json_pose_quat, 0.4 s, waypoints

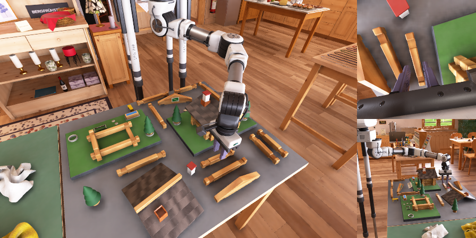R 847 12 851, 0 0 -100, -100 -9 0, 30. Base. Camera 1160 -268 1372, -69 26 -67, 35 94 0
{"arm": {"position": [0.847, 0.012, 0.851], "rotation": [0.001, -0.739, 0.673, 0.000], "gripper": 0.030}, "base": [0.000, 0.000, 0.000]}

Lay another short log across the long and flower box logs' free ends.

{"arm": {"position": [0.846, 0.012, 0.818], "rotation": [0.003, -0.740, 0.673, -0.001]}}
